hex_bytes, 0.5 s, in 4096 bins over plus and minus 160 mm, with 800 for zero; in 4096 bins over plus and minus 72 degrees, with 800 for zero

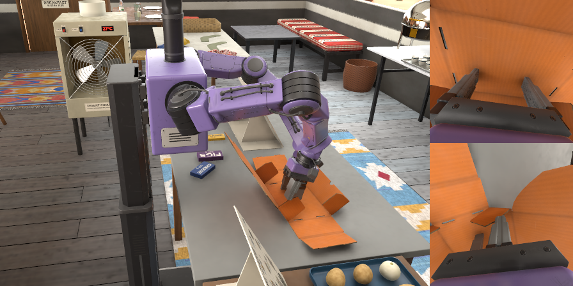R 255 735 1088, -32 94 -7, -92 -33 -19, 0. L 290 825 1225, -18 98 -4, 21 0 -98, 94. Base. Camera 842, 1 45 89, 100 -1 0

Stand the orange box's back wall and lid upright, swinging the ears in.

7DB6677E378E8007FAFFA800800800800800800000800800800
